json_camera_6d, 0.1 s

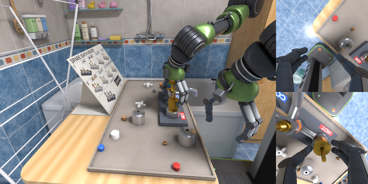R 144 31 626, 9 93 35, 59 24 -78, 49, tips 0 -34 145, 12 32 146, -12 32 146. L 230 89 411, 2 90 43, -52 -36 77, 74, tips 0 46 145, 12 -45 146, -12 -45 147. Base. Camera 406, -3 -90 -43
{"right": {"position": [0.144, 0.031, 0.626], "rotation": [0.805, -0.275, 0.525, 0.586, 0.235, -0.776], "gripper": 0.049, "thumb": [0.000, -0.034, 0.145], "index": [0.012, 0.032, 0.146], "middle": [-0.012, 0.032, 0.146]}, "left": {"position": [0.230, 0.089, 0.411], "rotation": [-0.851, 0.246, -0.464, -0.524, -0.357, 0.773], "gripper": 0.074, "thumb": [0.000, 0.046, 0.145], "index": [0.012, -0.045, 0.146], "middle": [-0.012, -0.045, 0.147]}, "base": [0.000, 0.000, 0.000]}

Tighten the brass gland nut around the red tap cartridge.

{"right": {"position": [0.144, 0.031, 0.627], "rotation": [0.189, -0.427, 0.884, 0.974, -0.030, -0.223], "gripper": 0.049, "thumb": [0.000, -0.033, 0.145], "index": [0.012, 0.031, 0.146], "middle": [-0.012, 0.032, 0.146]}, "left": {"position": [0.230, 0.089, 0.411], "rotation": [-0.851, 0.245, -0.464, -0.525, -0.356, 0.773], "gripper": 0.074, "thumb": [0.000, 0.046, 0.145], "index": [0.012, -0.045, 0.146], "middle": [-0.012, -0.046, 0.146]}, "base": [0.000, 0.000, 0.000]}
